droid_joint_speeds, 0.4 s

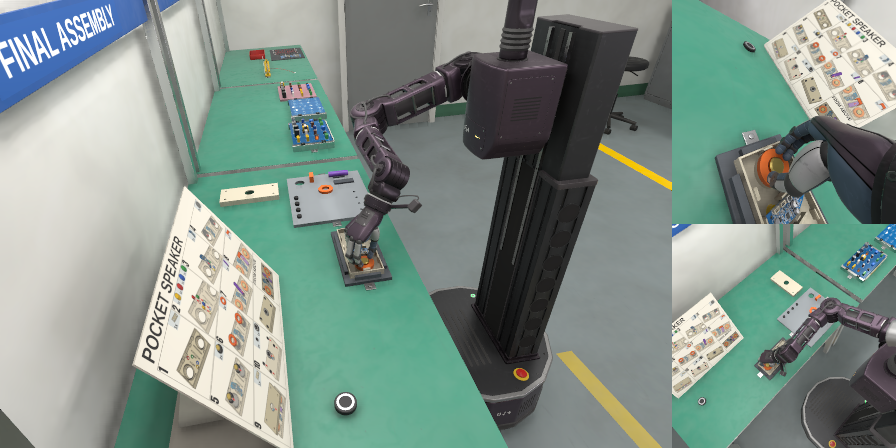R joints 75 -3 -97 90 39 -69 71, 446 206 31, 1 1 -100, 85 53 1, 22, tips 13 22 104, 20 57 105, 5 57 105, -8 34 55, -18 33 50. Torso joints 623. Base. Camera 590 924 624, -10 -82 -56, -99 15 -5

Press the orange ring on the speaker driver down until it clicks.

[-0.13, 0.00, 0.09, -0.04, -0.10, -0.04, -0.10, 0.75, -0.001, 0.010, -0.003, 0.000, -0.002, 0.000, 0.000, -0.004, -0.002, 0.000, 0.000, 0.000, 0.000, 0.000, -0.003, 0.000, 0.000, 0.000, 0.000]
